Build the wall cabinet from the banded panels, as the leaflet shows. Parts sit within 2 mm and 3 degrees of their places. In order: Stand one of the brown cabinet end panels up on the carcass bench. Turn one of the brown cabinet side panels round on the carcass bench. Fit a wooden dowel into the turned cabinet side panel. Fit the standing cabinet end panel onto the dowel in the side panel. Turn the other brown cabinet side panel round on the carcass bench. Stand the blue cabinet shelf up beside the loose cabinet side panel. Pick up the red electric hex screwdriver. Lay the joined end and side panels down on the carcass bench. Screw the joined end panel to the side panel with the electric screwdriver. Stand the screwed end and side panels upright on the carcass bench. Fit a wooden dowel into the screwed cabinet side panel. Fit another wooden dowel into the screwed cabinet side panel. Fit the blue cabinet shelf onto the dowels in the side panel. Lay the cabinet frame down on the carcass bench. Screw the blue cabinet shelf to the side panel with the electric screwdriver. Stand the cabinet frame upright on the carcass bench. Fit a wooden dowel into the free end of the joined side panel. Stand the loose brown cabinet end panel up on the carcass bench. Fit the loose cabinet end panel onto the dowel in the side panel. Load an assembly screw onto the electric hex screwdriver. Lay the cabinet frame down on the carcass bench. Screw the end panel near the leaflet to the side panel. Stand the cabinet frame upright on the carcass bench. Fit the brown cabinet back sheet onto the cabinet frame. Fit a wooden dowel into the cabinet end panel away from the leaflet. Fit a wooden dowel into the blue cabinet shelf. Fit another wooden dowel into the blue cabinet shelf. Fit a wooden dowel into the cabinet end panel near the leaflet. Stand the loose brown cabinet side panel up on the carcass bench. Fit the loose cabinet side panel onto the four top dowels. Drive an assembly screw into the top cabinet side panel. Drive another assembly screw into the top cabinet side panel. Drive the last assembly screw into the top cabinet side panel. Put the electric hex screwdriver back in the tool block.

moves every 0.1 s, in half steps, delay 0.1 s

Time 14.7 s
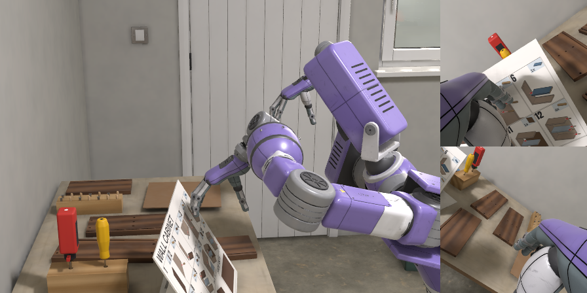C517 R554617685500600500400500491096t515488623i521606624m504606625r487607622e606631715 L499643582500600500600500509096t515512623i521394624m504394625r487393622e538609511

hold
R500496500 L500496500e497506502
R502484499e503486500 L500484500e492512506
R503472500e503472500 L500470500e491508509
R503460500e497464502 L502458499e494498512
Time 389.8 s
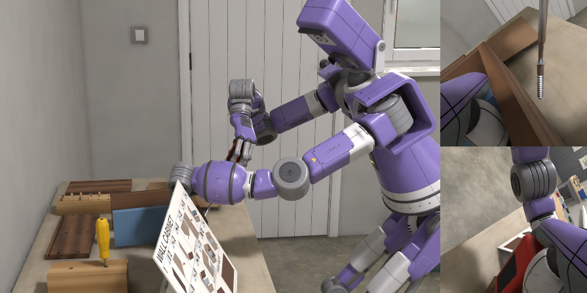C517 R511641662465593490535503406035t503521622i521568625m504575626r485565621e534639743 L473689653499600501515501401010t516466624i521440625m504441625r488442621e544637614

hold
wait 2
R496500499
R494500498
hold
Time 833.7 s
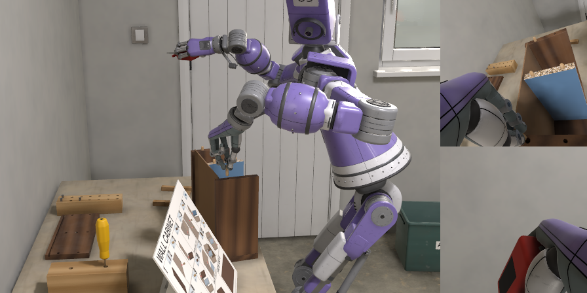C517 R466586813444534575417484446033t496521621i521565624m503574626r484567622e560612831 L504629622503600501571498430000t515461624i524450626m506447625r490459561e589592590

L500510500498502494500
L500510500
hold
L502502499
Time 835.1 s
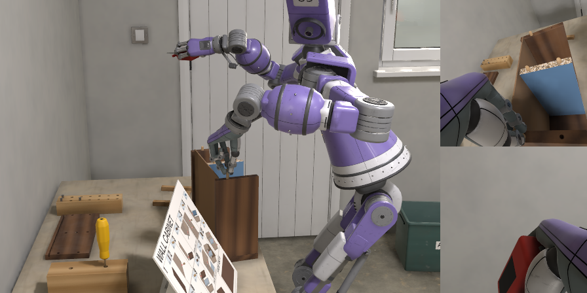C517 R466586813444534575417483446033t496521621i521565624m503574626r484567622e560612831 L504632622506600499571495430000t515461625i524450626m506448624r490459561e588591590

hold
Lt500499499i500498500m500498501
Lt500513501i503484502m501484502r500501502
Lt500529501i502467502m500474502r500501504
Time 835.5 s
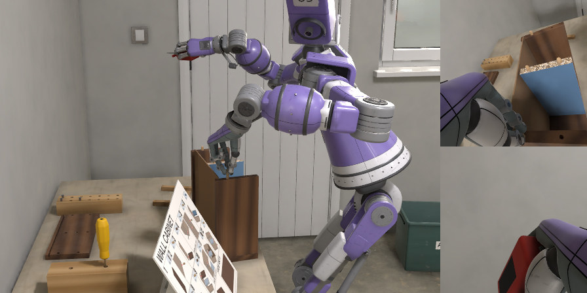C517 R466586813444534575417483446033t496521621i521565624m503574626r484567622e560612831 L504632622506600499571495430000t515461625i524450626m506447625r490459561e588591590

Lt500532500i500470500m500472500r500501505
Li499477498m500478499r500500503
Rr503494498 Li498489498
Li499494499
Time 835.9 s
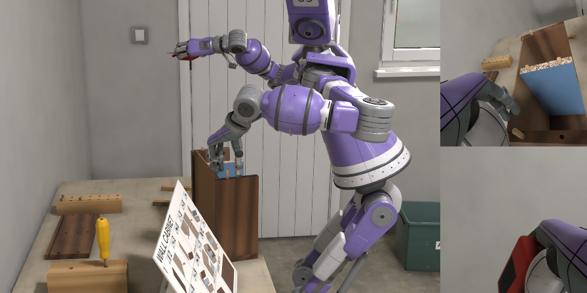C517 R466586813444534575417484446033t496521621i521565624m503574626r484567622e560612831 L504632622506600499571495430061t515492625i525417627m506416626r490460566e588591590

hold
hold
hold
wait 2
L500492500
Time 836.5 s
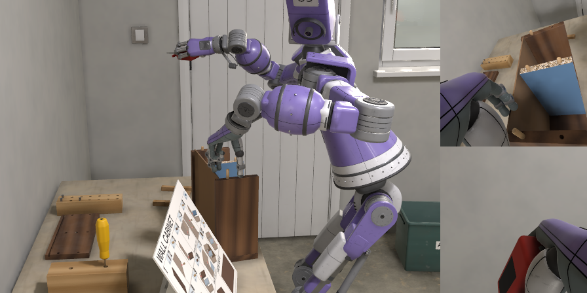C517 R466586813444534575417483446033t496521621i521565624m503574626r484567622e560612831 L504632622506600499571495430070t515496625i524411626m507411625r490460566e588591590

L500476500
L495472504e490504497
L490484512
L485496516
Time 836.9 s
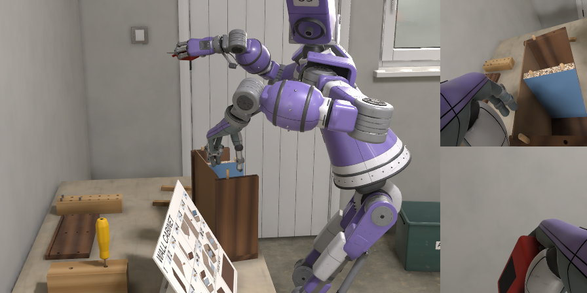C517 R466586813444534575417483446033t496521621i521565624m503574626r484567622e560612831 L503628623506600499571495430070t515496625i524411626m507411625r490460566e587591590

L483500517
L483500517
L483502517
L483502517
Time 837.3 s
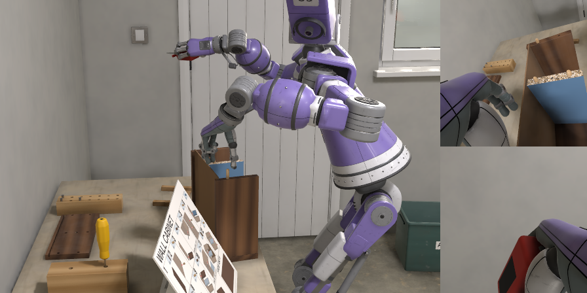C517 R466586813444534575417484446033t496521621i521565624m503574626r484567622e560612831 L499628626506600499571495430070t515496625i524411626m507411625r490460566e582590588

L483500517
L488500513
hold
L501500502
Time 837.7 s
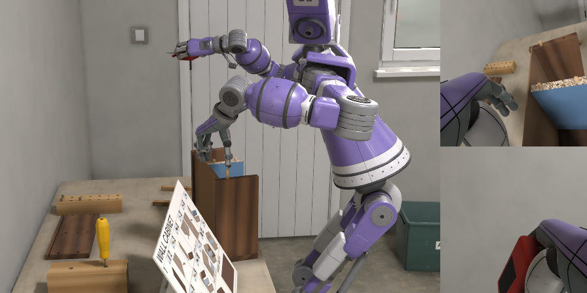C517 R466586813444534575417484446033t496521621i521565624m503574626r484567622e560612831 L496628630506600499571495430070t515496625i524411626m507411625r490460566e577589588

hold
hold
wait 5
L499510498
L497518499
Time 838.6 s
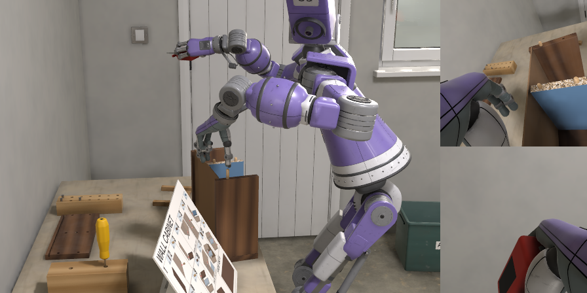C517 R466586813444534575417484446033t496521621i521565624m503574626r484567622e560612831 L496628630506600499571495430070t515496625i524411626m507411625r490460566e577589588

L500520500
L500520500
L500524500
L501528497t500498500
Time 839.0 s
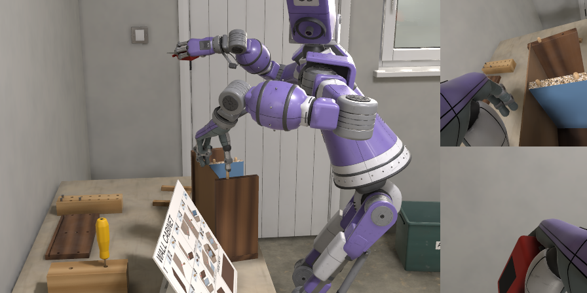C517 R466586813444534575417483446033t496521621i521565624m503574626r484567622e560612831 L496631630507600499571494430072t515498624i524411626m507411625r490460566e577589588

L501530497t501497500
L501534497t501495501
L503538497e513510502
L503540497t500495501
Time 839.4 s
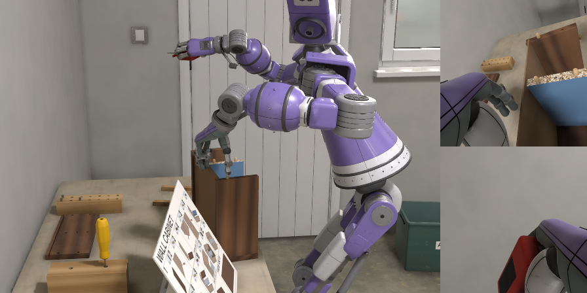C517 R467587813444534575417483446033t496521621i521565624m503574626r484567622e560612831 L496634630507600497571493430073t515499624i524411626m507411625r490460566e577589588

L503538497t501494501
Lt501493501
L503532497508502504500t501492502
L503532497
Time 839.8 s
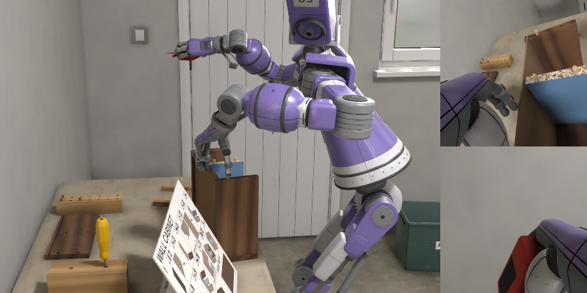C517 R467587813444534575417483446033t496521621i521565624m503574626r484567622e559612831 L496635630508600496571491431073t515499624i524411626m507411625r490460566e576589588

L503528497t501494502i500497500m500497500
L503512497t501499502i500491500m500491500
L503490497506500504500t502506501i500488500m500486500
L501466497503500503500t502512499m500486500
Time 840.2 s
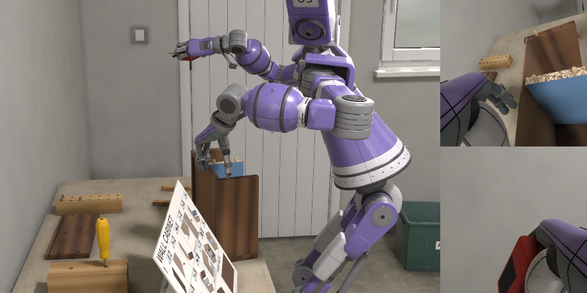C517 R466587813444534575417484446033t496521621i521565624m503574626r484567622e559612831 L496634630509600496571491430080t515499625i524404626m507405626r490460566e576589588

L494448502501498504500t501512497i500493499
L466456517501488504500t500507498
L436476530501478502500t499502499
L416496537499472503500
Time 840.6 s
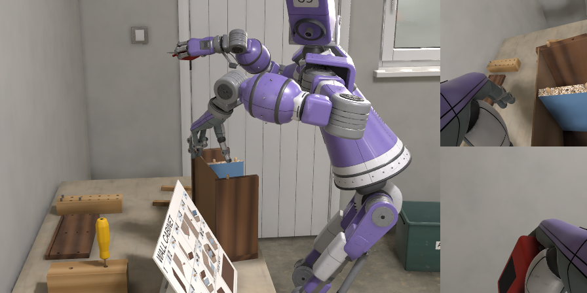C517 R467586813444534575417483446033t496521621i521565624m503574626r484567622e559612831 L491625632508600497575492435096t516512623i524396625m507393626r490460566e573588587

L408508540500470506500
L408510540500468506500
L406512541500466506500
L405512543500468506500e410494522
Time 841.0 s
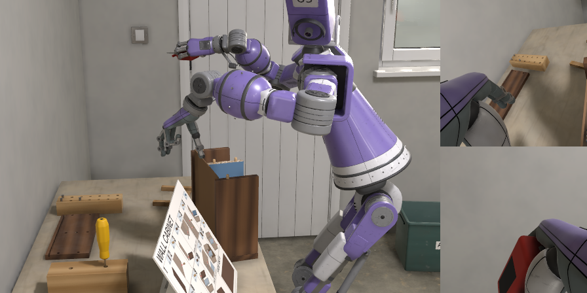C517 R466586813444534575417483446033t496521621i521565624m503574626r484567622e559612831 L471626641506600498589494454096t515512623i524396625m507393626r490460566e554586589

L407512543500468506500e411490530
L406512541500468506500e410492539
L408514540500468506500e414496544
L405512543500466506500e411496554
